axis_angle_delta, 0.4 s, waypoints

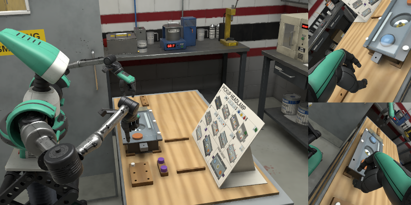R 405 -136 127, 3 1 -100, 4 100 1, 13, tips 15 27 125, 16 67 126, 6 44 75, -10 40 66, -21 39 59. L 449 318 137, 1 0 -100, -87 49 -1, 22, tips 15 -21 124, 15 -73 125, 6 -43 74, -10 -40 66, -21 -39 59. Base. Camera 348 -1270 773, 14 91 -40, 99 -17 -3

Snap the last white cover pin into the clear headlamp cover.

right position: 0.6 -7.2 -4.5; rotation: -0.66 0.75 -0.02 0.7; gripper: 1.3; thumb: 0.0 0.0 0.0; index: -0.1 0.1 0.0; middle: 0.0 0.0 0.0; ring: 0.0 0.0 0.0; little: 0.0 0.0 0.0
left position: 0.0 0.0 -0.1; rotation: 0.87 0.48 0.04 0.1; gripper: 2.2; thumb: 0.0 0.0 0.0; index: 0.0 0.0 0.0; middle: 0.0 0.0 0.0; ring: 0.0 0.0 0.0; little: 0.0 0.0 0.0
base: 0.0 0.0 0.0
